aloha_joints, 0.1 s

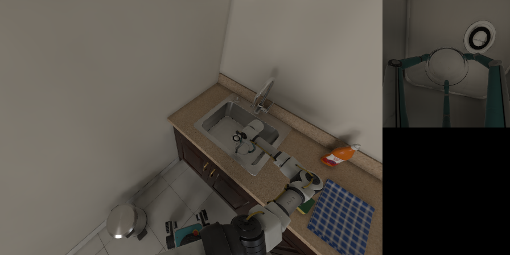R joints 49 75 -54 99 78 -84 96, 510 -536 781, 0 0 -100, 26 -97 0, 95, tips 0 -53 199, 47 28 199, -46 28 199. Torso joints 306. Base. Head -15 55. Camera 108 -30 1820, 55 -14 -82, -26 -97 -1
[0.861, 1.310, -0.946, 1.734, 1.356, -1.465, 1.682, 0.54, 0.000, -0.053, 0.199, 0.047, 0.028, 0.199, -0.046, 0.028, 0.199, 0.306, 0.000, 0.000, 0.000, -0.263, 0.960]

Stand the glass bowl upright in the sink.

[0.850, 1.307, -0.950, 1.730, 1.349, -1.450, 1.681, 0.46, 0.001, -0.034, 0.198, 0.021, 0.012, 0.195, -0.019, 0.014, 0.195, 0.306, 0.000, 0.000, 0.000, -0.263, 0.960]
